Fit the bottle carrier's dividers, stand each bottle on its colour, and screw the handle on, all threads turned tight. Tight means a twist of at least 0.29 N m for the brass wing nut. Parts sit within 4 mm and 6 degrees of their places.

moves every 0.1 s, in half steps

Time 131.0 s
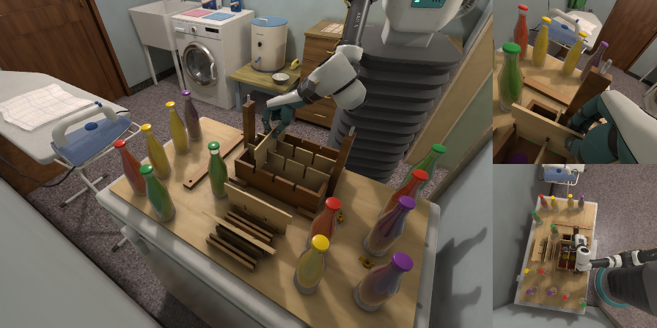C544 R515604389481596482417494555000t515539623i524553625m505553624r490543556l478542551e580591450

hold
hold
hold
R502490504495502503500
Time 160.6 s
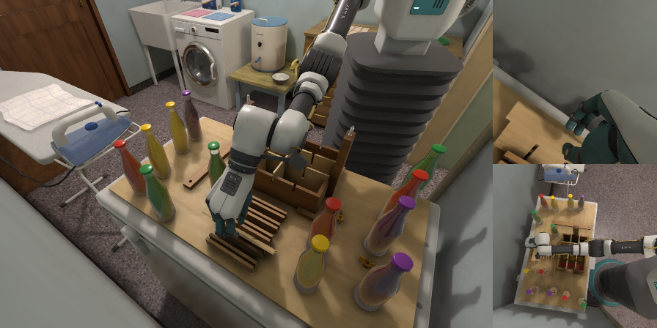C544 R491617322500600500446500416017t515531624i524562625m506563625r490540566l479539559e547568410

R508524512
R513510518
R516500525
R518492529
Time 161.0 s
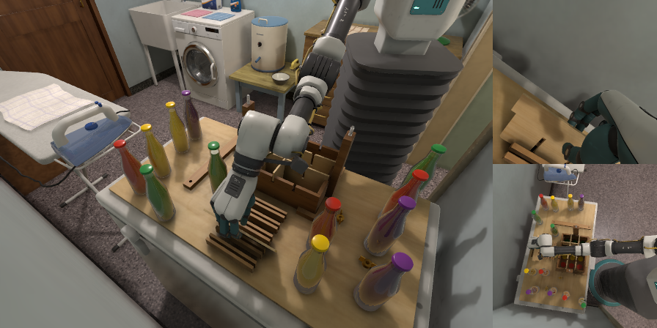C544 R492620325500600500445500416017t515531624i524562625m506563625r490540566l479539559e548573413

R518494529
R518496525
R516498521t500504500i500496500m500496500
R511500515
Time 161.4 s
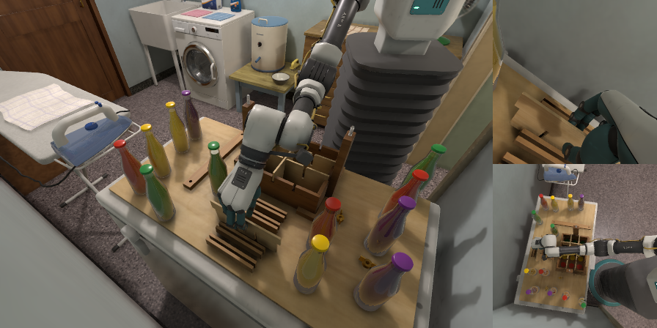C544 R496620330500600500445500416016t515531624i524562625m507562625r490540566l479539559e549579420

R505502506i500496500m500495500
Rt500503500i500496500m500495500
Rt500503500i500496500m500495500
Ri500495500m500495500
